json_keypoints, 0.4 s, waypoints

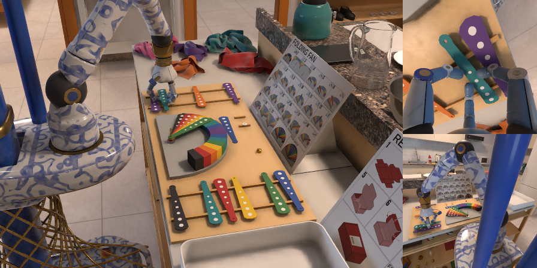R 368 302 819, 0 0 -100, -44 90 0, 26, tips 0 -21 132, 20 11 132, -17 8 132. Base. Camera 216 -1170 1573, 16 84 -52, 98 -20 -2
{"arm": {"points": [368.2, 301.8, 938.9, 378.1, 281.4, 818.8, 357.8, 322.9, 818.9], "thumb": [0.0, -21.3, 131.9], "index": [20.3, 10.8, 132.3], "middle": [-17.1, 8.3, 131.9]}, "base": [0.0, 0.0, 0.000]}

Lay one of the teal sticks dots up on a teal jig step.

{"arm": {"points": [374.2, 252.4, 997.8, 377.2, 238.7, 877.6, 369.8, 268.3, 877.9], "thumb": [0.0, -19.1, 130.7], "index": [14.9, 8.4, 129.9], "middle": [-13.0, 7.6, 130.0]}, "base": [0.2, -0.1, 0.000]}
